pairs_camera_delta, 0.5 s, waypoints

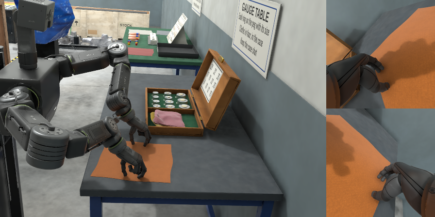R -109 234 1209, -7 92 39, 100 8 -1, 36, tips 13 15 104, 20 64 106, 5 63 105, -8 34 55, -18 33 49. L -100 144 1424, -7 92 39, -100 -8 1, 36, tips 13 -15 104, 20 -64 105, 5 -64 105, -8 -34 56, -18 -33 50. Base. Camera 703, 7 -92 -39

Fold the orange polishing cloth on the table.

R: position x=+0 y=+3 z=+1 rotation rx=+0.0 ry=-0.1 rz=+0.2 grip=-10 thumb thumb_x=+0 thumb_y=+5 thumb_z=+0 index index_x=+0 index_y=-5 index_z=+0 middle middle_x=+0 middle_y=-4 middle_z=+0 ring ring_x=+0 ring_y=+0 ring_z=+0 little little_x=+0 little_y=+0 little_z=+0 | L: position x=+0 y=+3 z=+2 rotation rx=-0.2 ry=+0.2 rz=+0.1 grip=-10 thumb thumb_x=+0 thumb_y=-5 thumb_z=+0 index index_x=+0 index_y=+5 index_z=+0 middle middle_x=+0 middle_y=+5 middle_z=+0 ring ring_x=+0 ring_y=+0 ring_z=+0 little little_x=+0 little_y=+0 little_z=-1 | base forward=+0 left=+0 turn_left=+0.0
